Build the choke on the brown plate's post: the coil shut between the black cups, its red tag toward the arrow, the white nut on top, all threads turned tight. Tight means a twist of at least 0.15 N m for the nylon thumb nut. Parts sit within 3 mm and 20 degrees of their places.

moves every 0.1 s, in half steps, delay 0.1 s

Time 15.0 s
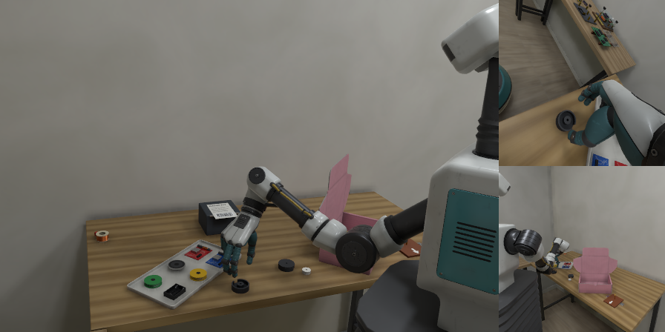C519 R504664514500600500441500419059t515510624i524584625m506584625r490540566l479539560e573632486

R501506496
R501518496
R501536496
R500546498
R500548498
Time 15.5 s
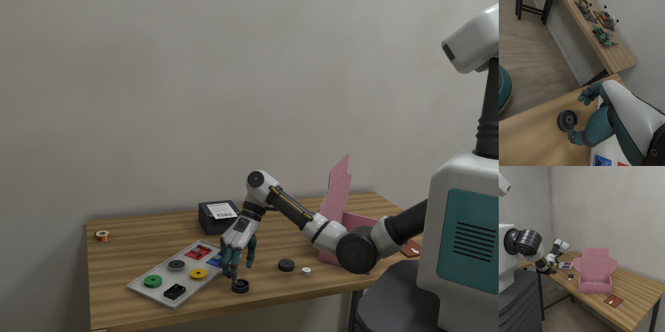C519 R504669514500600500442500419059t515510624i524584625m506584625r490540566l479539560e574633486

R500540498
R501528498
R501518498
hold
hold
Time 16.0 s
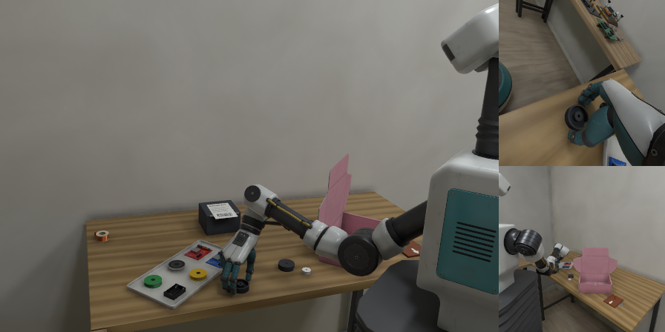C519 R504678514500600500442500419059t515510624i524584625m506584625r490540566l479539560e575634486

R500498498
Rt500506500i500495500m500495500
hold
Ri500495500m500495500
Rt500504500i500495500m500495500
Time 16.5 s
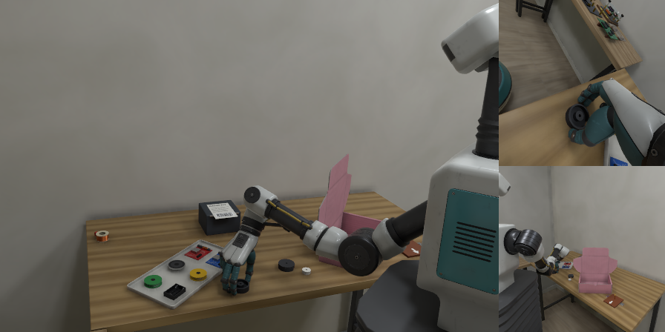C519 R504678514500600500442500419050t515514624i524580625m506580625r490540566l479539560e575634486

Rt500504500i500495500m500495500
Ri500495500m500495500
Rt500499500i500495500m500499500
Rt500503500i500499500m500498500
Rt501510498i500497499m500496498r500500498l500500498
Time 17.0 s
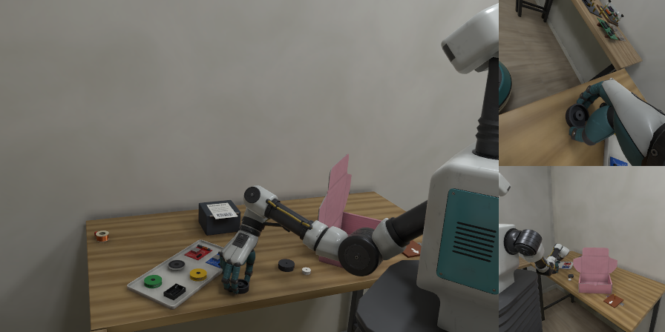C519 R504678514500600500441500419044t515515625i524574626m506575626r490540566l479539560e575634486

Rt501518497i499494499m500492498r500500497l501500497
Rt501518497i499492499
Rt501518497i499491499m500490498r500500497l501501497
Rr500500497
Ri499491498l501500498
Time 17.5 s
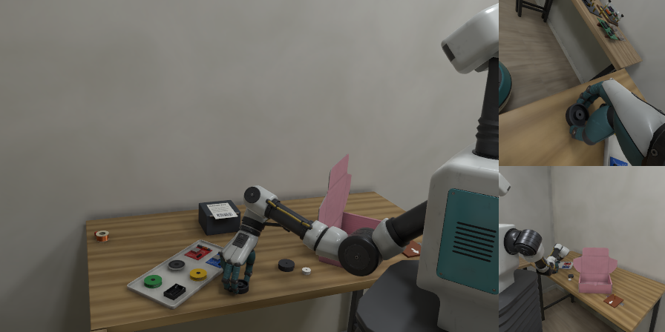C519 R504678514500600500441500419041t515518624i524574626m506574626r490540562l479540556e575634486

Rr500500497l500500498
hold
R501488496r500501497l500500498
R501478496
R500460498r500501498l500501498
R500444498
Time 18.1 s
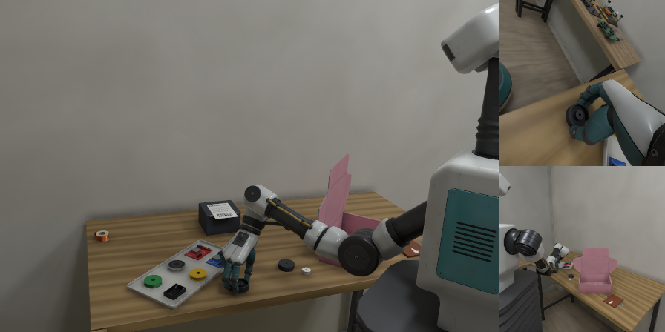C519 R504676514500600500441500419041t515518624i524574625m506574626r490540558l479540553e575634486

R500426498
R501420496r500501499l500501499
R501432498
R501452498
R500474498r499502500
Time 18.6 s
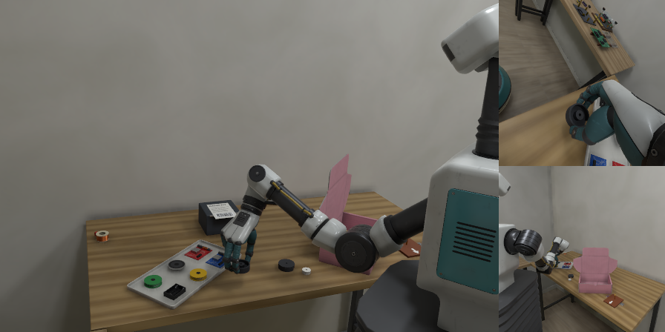C519 R504660514500600500442500419041t515518624i524574625m506574626r490542556l478541551e573631486

R500488498
hold
hold
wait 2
B499500500
B492503500
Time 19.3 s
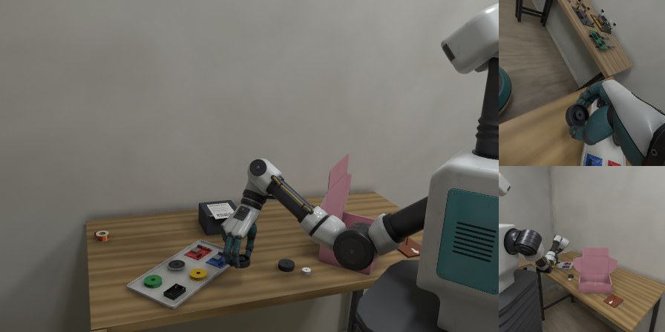C519 R504658514500600500442500419041t515518624i524574625m506574626r490543556l478542551e572631486

B479508501
B464513503
B453517503
B448519503
B449518503
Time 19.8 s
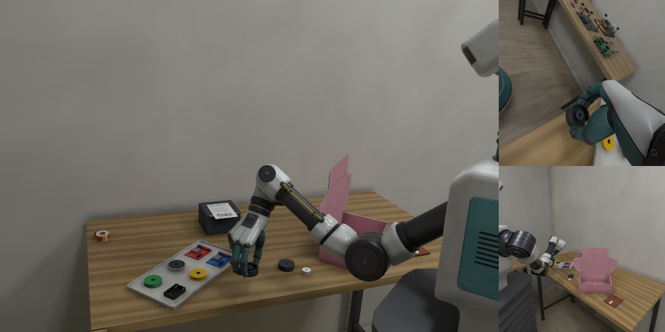C519 R513658499500600500442500419041t515518624i524574625m506574626r490543556l478542551e583631468

B457515503
B470511502
B485506501
hold
hold
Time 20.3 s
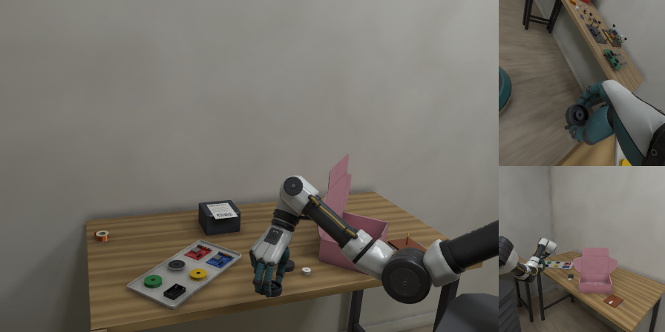C519 R523658482500600500443500418041t515518624i524574625m506574626r490543556l478542551e591630457

hold
hold
hold
hold
hold
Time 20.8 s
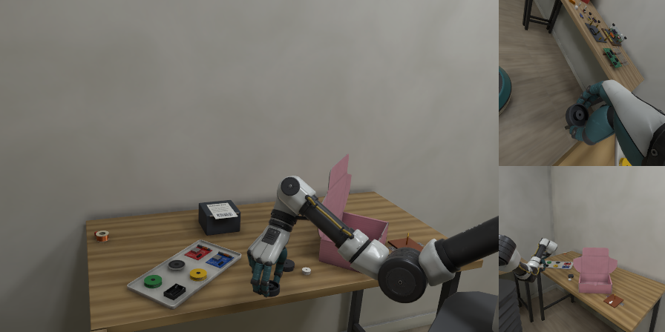C519 R522658483500600500443500418041t515518624i524574625m506574626r490543556l478542551e591631457

hold
hold
hold
R507492502500506500500
R514486507500512500500
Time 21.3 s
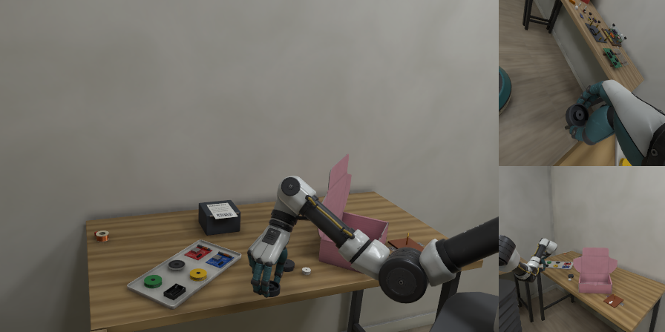C519 R522658484500600500443500418041t515518624i524574625m506574626r490543556l478542551e591631457

R523476517500520500500
R531468525500528500500
R539464534500536500500
R542462537500540500500
R542460537500540500500
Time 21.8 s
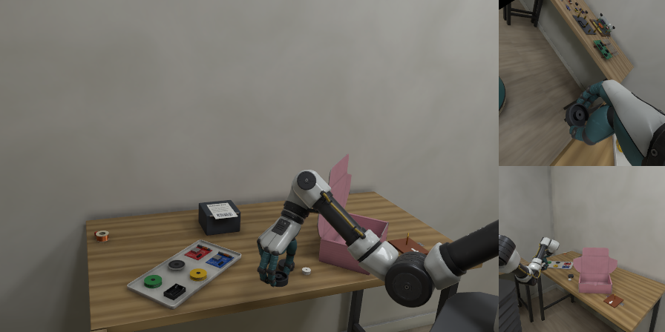C519 R529652490500600500426500433041t515518624i524574625m506574626r490543556l478542551e598636460

R541460535500540500500
R541460535500540500500
R542460537500542500500
R542460537500540500500
R544460537501540498500
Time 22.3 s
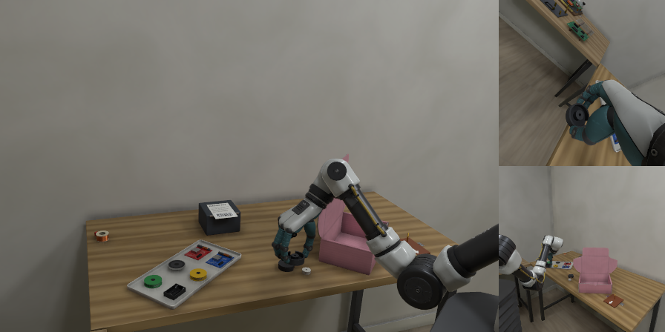C519 R539643500499600499407499463041t515518624i524574625m506574626r490543556l478542551e607640466

R542460537501540498500
R542460537500540500500
R542460537500540500500
R544460537500540500500
R542460537500540500500
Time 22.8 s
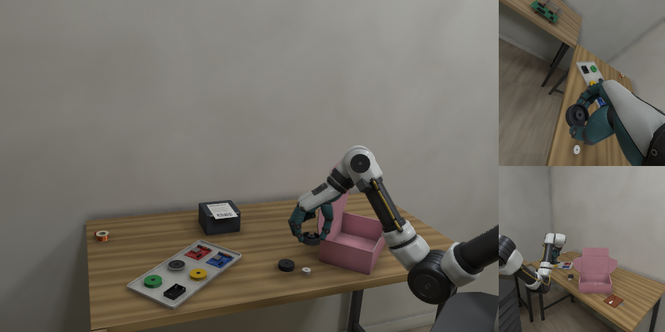C519 R550634509500600500400500496041t515518624i524574625m506574626r490543556l478542551e616640474

R544462537500540500500
R544466537502540500500
R546470538502540500500
R547476540500540500500
R549482542500540500500
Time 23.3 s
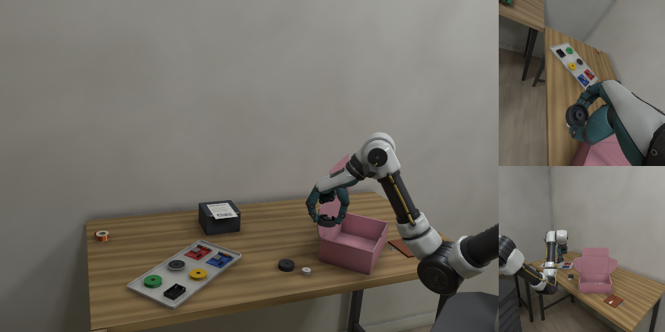C519 R560627520499600500405499530041t515518624i524574625m506574626r490543556l478542551e625638482

R551492541500540498500
R551496541500540500500
R551504541500540500500
R551510539502540500500
R550516537501540498500
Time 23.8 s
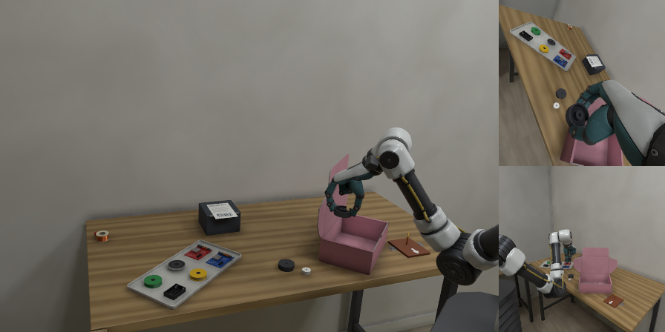C519 R573627531499600500420500560041t515518624i524574625m506574626r490543556l478542551e640637489

R548518538502540500500
R548520538500540500500
R548520538500540500500
R550522537500542500500
R548522538502542500500
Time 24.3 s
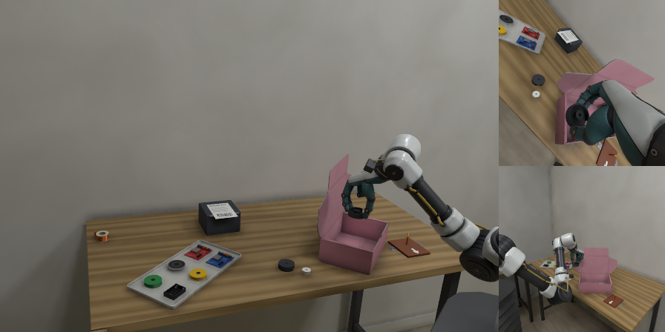C519 R585632540500600500445500584041t515518624i524574625m506574626r490543556l478542551e654635491

R548522538502540500500
R548520538500540500500
R548520538500540500500
R548520538500540498500
R548520538501540498500
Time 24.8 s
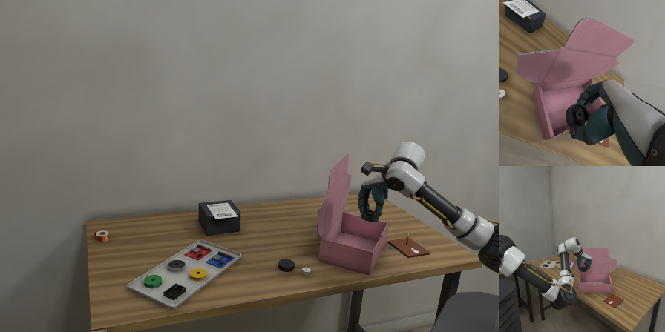C519 R597638550499600500477500597041t515518624i524574625m506574626r490543556l478542551e664632492

R548522538502540500500
R548522538500540500500
R550520537500540500500
R550522537500540500500
R548522538502540500500
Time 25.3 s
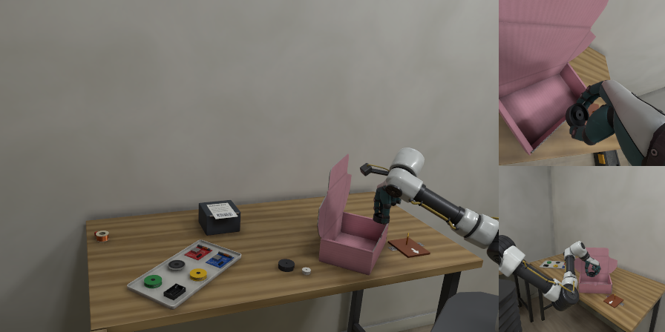C519 R610644560500600500511500599041t515518624i524574625m506574626r490543556l478542551e668629493

R546520538502540500500
R546520538500542500500
R548520538500542498500
R548520538500540498500
R550520537502540500500
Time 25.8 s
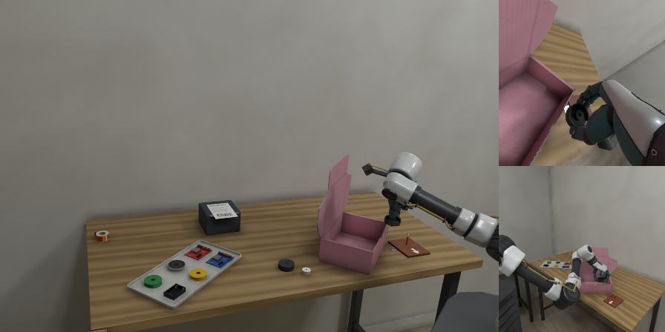C519 R621651570500600500545500589041t515518624i524574625m506574626r490543556l478542551e665629494

R548520538502540500500
R548520538502540500500
R548520538500540500500
R548520536500538500500
R543518533500534500500
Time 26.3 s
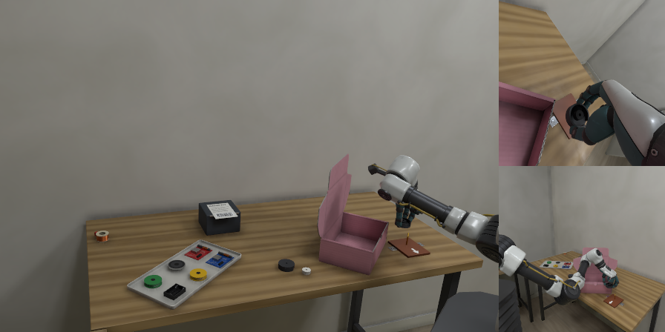C519 R634656580500600500572500569041t515518624i524574625m506574626r490543556l478542551e659627497

R532512523502526500500
R522506513502518500500
hold
R504498499500504498500
hold
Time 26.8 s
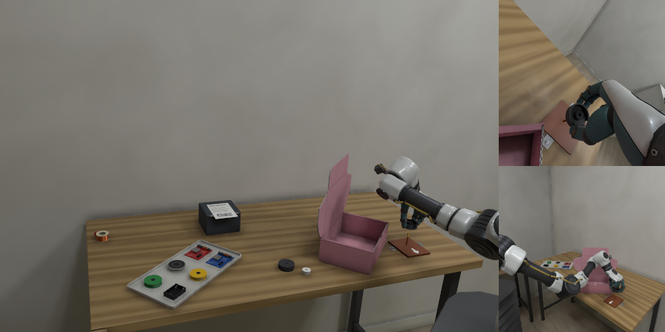C519 R640660585500600500583500556041t515518624i524574625m506574626r490543556l478542551e655626499

hold
hold
R501500498
R501504498500498502500
R501512496500496502500
R499514496
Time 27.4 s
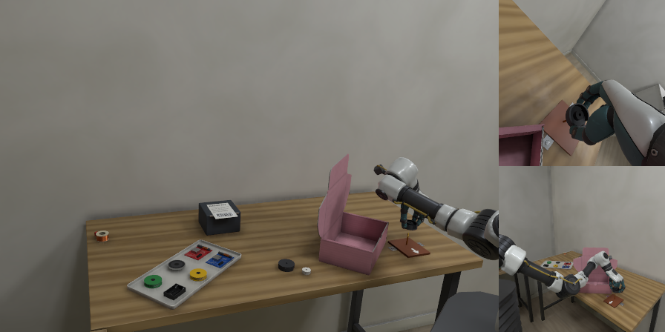C519 R640661585500600500583500556041t515518624i524574625m506574626r490543556l478542551e655626499

R499514496
R499510496502498500500
R501506496
R501504496
hold
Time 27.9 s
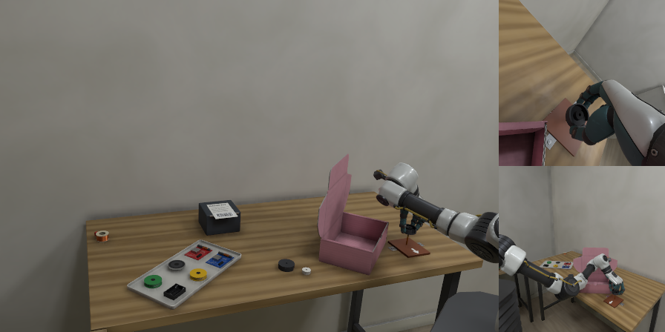C519 R640665585500600501582500558041t515518624i524574625m506574626r490543556l478542551e656627498

R500500498
hold
R499500496
hold
R501500496
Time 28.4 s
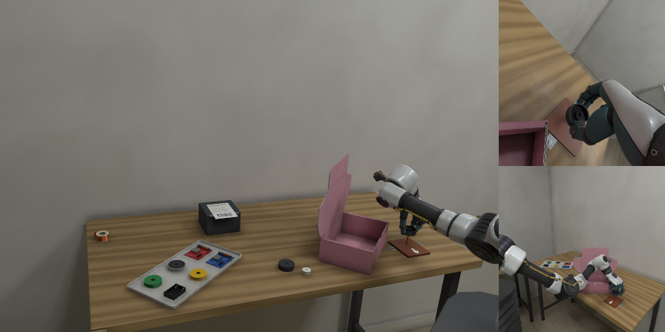C519 R639666585500600501582500558041t515518624i524574625m506574626r490543556l478542551e655628497

R501498498
hold
hold
hold
R500502498
R500508498
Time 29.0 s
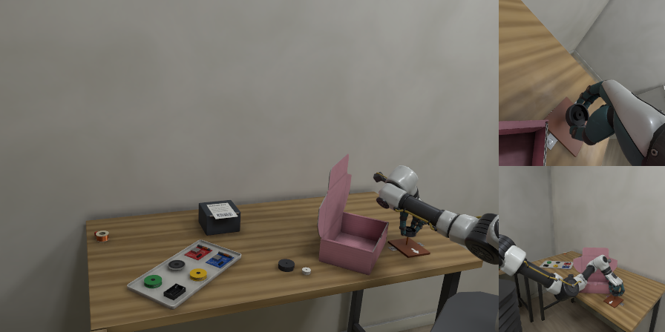C519 R640666585500600501582500558041t515518624i524574625m506574626r490543556l478542551e655628497

R500514498
R501514498
R501516498500500500500
R501520496
R499526496
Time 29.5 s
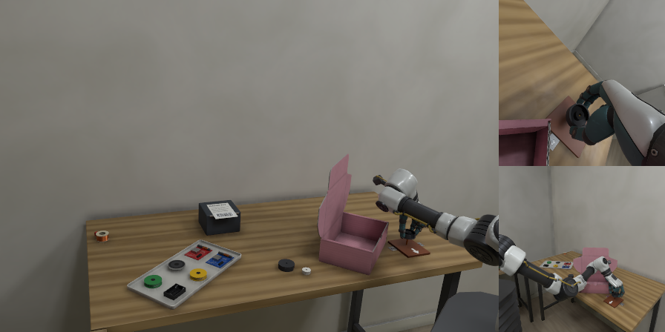C519 R640670585500600500582500558041t515518624i524574625m506574625r490543556l478542551e654629496

R500516498
R500512498
R501510498
R500508498
R500506498
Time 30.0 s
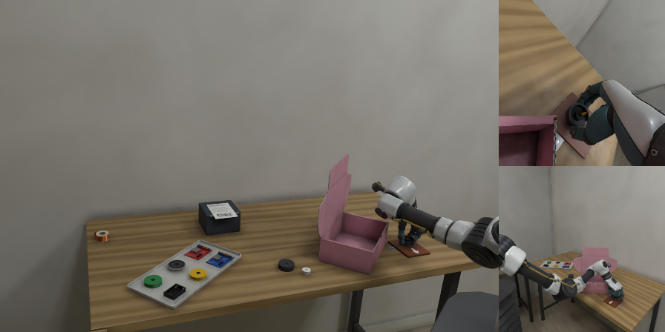C519 R640675585500600500582500558041t515518624i524574625m506574625r490543556l478542551e653630496

hold
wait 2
Rt501514498i499494499m500493498
Rt500505500i500498500m500498500
Rt500499500i500501500m500501500
Rt500497500i500503500m500503500
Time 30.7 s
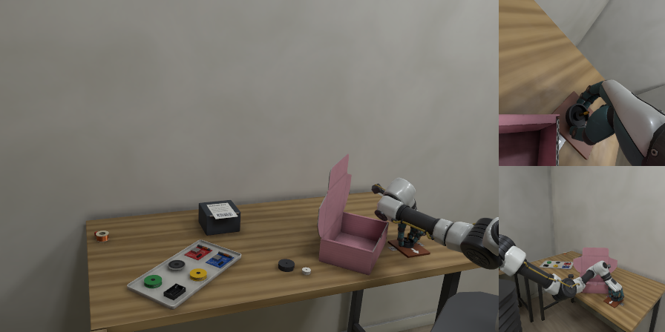C519 R640676585500600500582500558043t515516625i524574625m506575626r490543556l478542551e652630495

Rt500495500i500505500m500505500
R501496496t501494500i500507500m500508500r500498503l501498502
Rt500497500i500505500m500505500r500499503l501498505
Rr500498506l500499504
Rr500499503l500499503
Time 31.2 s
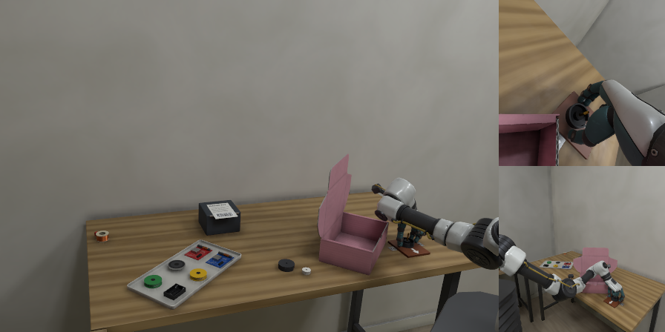C519 R639676585500600500582500558056t515511625i524581625m506582626r490542560l478540555e653630495

Rr500500502l500500502
Rr500500502
Rl501500502
Rr500500502
Rr500500502l501500502
R500492498
R500484498
R500466498r500499501l500500501
